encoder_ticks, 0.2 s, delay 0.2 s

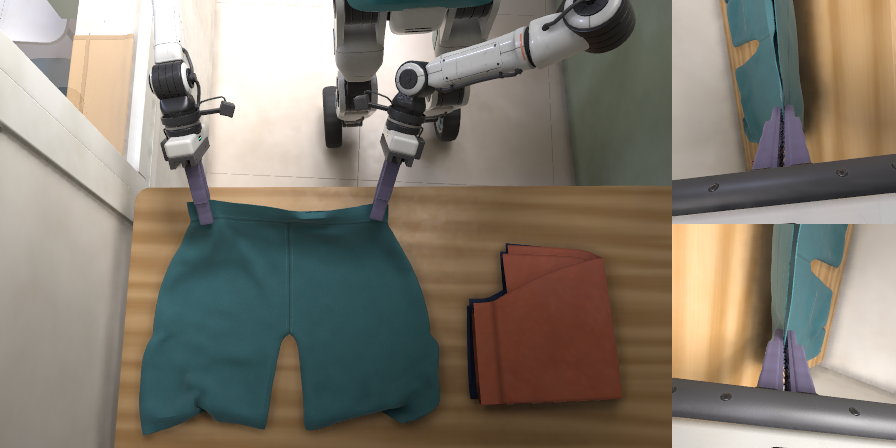R joints -16 55 11 102 -120 37 -90, 525 -467 104, 79 10 -60, 61 -3 79, 3. L joints 91 -9 -127 89 -154 59 37, 537 -141 105, 75 -29 -59, -61 2 -79, 3. Torso joints 403. Base. Camera 838 -240 1193, -25 2 -97, 6 100 0
1865,2671,2171,3208,687,2466,1021,3,3078,1940,603,3056,295,2724,2473,3,403,0,0,2048

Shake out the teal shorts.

1717,2623,2232,3244,683,2409,983,0,3012,1918,570,3096,236,2793,2535,3,402,0,0,2048
